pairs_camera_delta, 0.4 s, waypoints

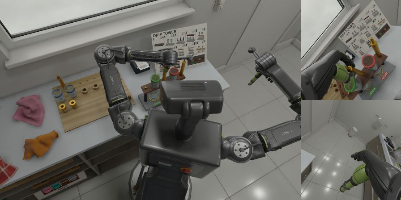R 581 -105 1030, -3 53 85, 93 -30 22, 96, tips 15 -12 123, 21 106 124, 4 106 125, -13 107 122, -28 104 102. L 89 -183 1109, -3 51 86, 11 86 -51, 13, tips 15 -30 124, 24 -56 125, 6 -60 126, -10 -43 56, -22 -42 51. Base. Camera 1941, 3 -52 -85

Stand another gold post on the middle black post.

R: position x=+0 y=+0 z=+0 rotation rx=+0.0 ry=+0.1 rz=+0.0 | L: position x=+0 y=+5 z=+7 grip=-13 thumb thumb_x=+1 thumb_y=-15 thumb_z=-4 index index_x=-1 index_y=+6 index_z=-2 middle middle_x=-1 middle_y=+9 middle_z=-4 ring ring_x=+0 ring_y=+0 ring_z=+0 little little_x=+0 little_y=+0 little_z=+0 | base forward=+0 left=+0 turn_left=+0.0
